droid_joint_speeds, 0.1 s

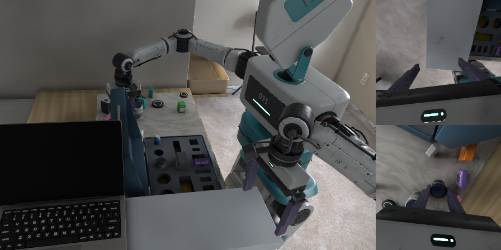R joints 93 60 -98 83 -88 85 -70, 505 -405 934, 0 0 -100, 100 4 0, 49. L joints 128 68 -96 114 116 -111 50, 350 320 1147, 0 0 -100, 0 -100 0, 128. Torso joints 385. Base. Camera 770 664 1749, -38 -70 -61, -91 40 10

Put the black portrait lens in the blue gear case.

[0.33, -0.03, 0.19, 0.08, 0.11, 0.49, 0.12, 0.69, 0.00, 0.00, 0.00, 0.00, 0.00, 0.00, 0.00, 0.00, 0.000, 0.000, 0.000, 0.00]
